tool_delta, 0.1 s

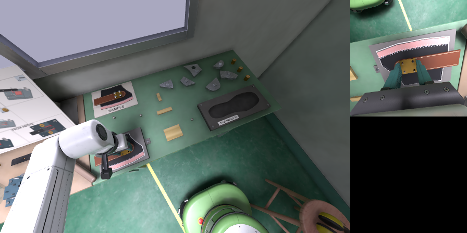R -216 510 65, 0 100 0, -93 0 -37, 40. Base. Head -22 67. Camera 552, 0 92 39, 100 0 0

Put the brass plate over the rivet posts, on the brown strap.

R500500501500500500510 B500500500 E500500
